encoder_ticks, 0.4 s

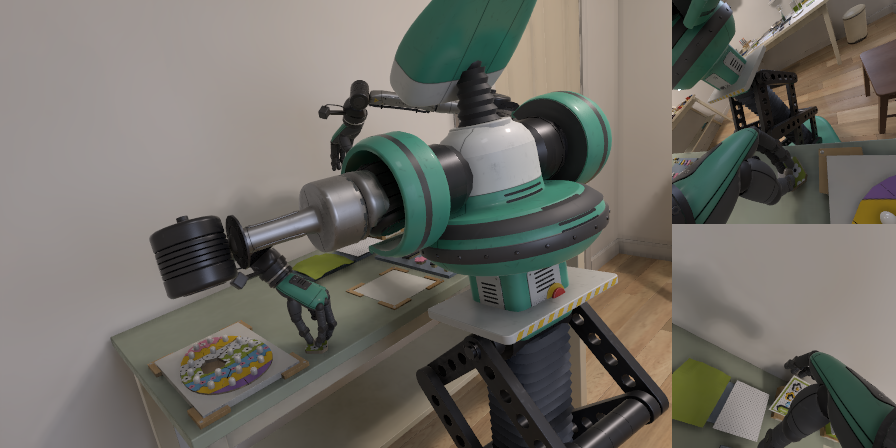R joints 106 25 -78 83 -115 86 -124, 603 -48 1122, 0 0 -100, 100 0 0, 96, tips 15 -12 123, 21 106 124, 4 106 125, -13 107 122, -28 104 102. L joints 59 92 -72 127 114 -85 -111, 241 298 873, 0 1 -100, 77 64 0, 7, tips 15 -36 124, 24 -57 125, 7 -58 125, -10 -40 65, -21 -39 59. Torso joints 254. Base. Camera -553 618 1354, 85 -44 -28, -50 -85 -17
3250,2334,1156,2992,742,3027,639,96,15,-12,123,21,106,124,4,106,125,-13,107,122,-28,104,102,2714,3095,1226,3487,3349,1085,789,7,15,-36,124,24,-57,125,7,-58,125,-10,-40,65,-21,-39,59,254,0,0,2048

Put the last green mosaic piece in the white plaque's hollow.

3250,2335,1156,2993,742,3028,639,96,15,-12,123,21,106,124,4,106,125,-13,107,122,-28,104,102,2726,3113,1240,3496,3372,1075,803,0,16,-41,124,23,-54,125,7,-55,125,-10,-41,61,-21,-39,56,254,0,0,2048
